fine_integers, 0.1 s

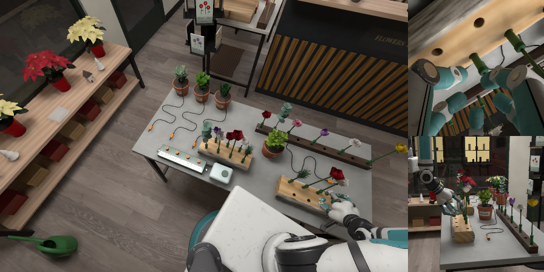R 416 -166 147, 58 22 -78, 76 21 62, 42, tips 0 -29 147, 20 -6 145, 17 24 147, -17 24 147, -19 -5 144. Base. Camera -5 222 993, 39 27 -88, 56 -83 0
41558,-16582,14711,16016,21422,7862,4180,0,-2894,14700,2023,-565,14495,1671,2357,14668,-1670,2355,14668,-1857,-521,14432,0,0,0

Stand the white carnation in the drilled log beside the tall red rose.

42057,-20070,15588,16294,21421,7424,4060,0,-2861,14703,2598,-796,14596,1624,2326,14668,-1627,2325,14668,-2528,-801,14660,1,-1,1
